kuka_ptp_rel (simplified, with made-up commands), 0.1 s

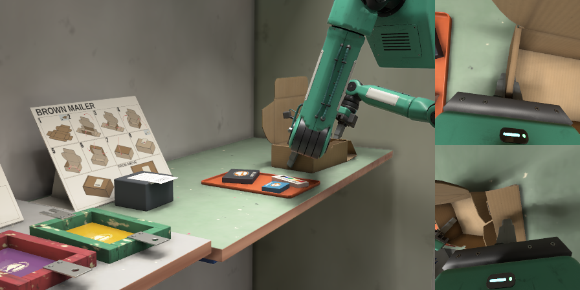R joints 16 18 -6 88 45 -95 -2, 583 -267 66, 6 44 -89, 19 -89 -42, 0. L joints 13 11 -50 99 -7 -85 63, 513 38 26, 45 10 -89, 21 -98 0, 9. Torso joints 798. Base. Camera -835 1398 418, 78 -60 -17, -61 -79 0

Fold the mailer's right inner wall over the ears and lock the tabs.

R: PTP_REL {A1 -1.94, A2 -0.52, A3 -0.52, A4 1.92, A5 -2.58, A6 3.30, A7 0.60}
L: GRIP(6.8)
